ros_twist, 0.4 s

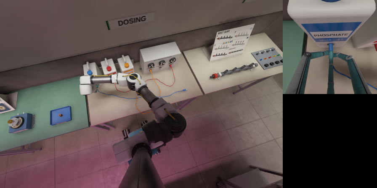R 638 195 61, 50 -7 -86, -56 -78 -26, 4, tips 0 -4 199, -5 10 201, 10 -1 188. Base. Camera 29 -21 1078, 33 -14 -93, -39 -92 0

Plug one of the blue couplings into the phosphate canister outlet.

twist: {linear: {x: -0.040, y: 0.005, z: 0.003}, angular: {x: 0.00, y: 0.00, z: 0.00}}
gripper: {position: 0.011}
thumb: {thumb_x: 0.000, thumb_y: 0.026, thumb_z: -0.007}
index: {index_x: 0.000, index_y: 0.000, index_z: 0.000}
middle: {middle_x: 0.000, middle_y: 0.000, middle_z: 0.000}
cmd_vel: {linear: {x: 0.000, y: 0.000}, angular: {z: 0.000}}
